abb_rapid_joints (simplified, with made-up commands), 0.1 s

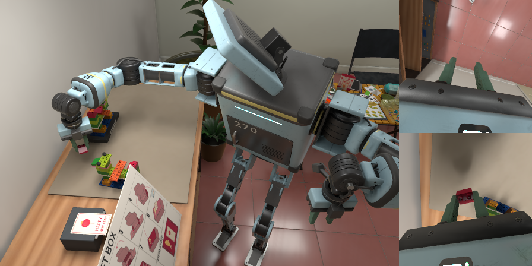R joints 101 76 -74 80 86 -94 -53, 470 -574 121, 0 0 -100, -85 53 0, 30. L joints 121 71 -81 134 105 -101 98, 340 301 203, 0 0 -100, -56 83 0, 40. Torso joints 445. Base. Camera 920 246 963, -62 -39 -68, -54 84 1
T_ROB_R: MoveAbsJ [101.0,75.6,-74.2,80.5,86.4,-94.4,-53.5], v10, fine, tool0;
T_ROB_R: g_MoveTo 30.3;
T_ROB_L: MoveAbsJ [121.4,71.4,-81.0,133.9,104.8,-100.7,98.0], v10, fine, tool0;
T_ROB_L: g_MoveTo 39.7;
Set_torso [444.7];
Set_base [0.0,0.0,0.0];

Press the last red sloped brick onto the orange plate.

T_ROB_R: MoveAbsJ [105.5,75.4,-76.3,87.1,88.0,-97.2,-55.4], v300, fine, tool0;
T_ROB_R: g_MoveTo 20.2;
T_ROB_L: MoveAbsJ [121.4,71.4,-81.0,133.9,104.7,-100.7,97.9], v10, fine, tool0;
T_ROB_L: g_MoveTo 39.1;
Set_base [-0.1,0.0,0.0];
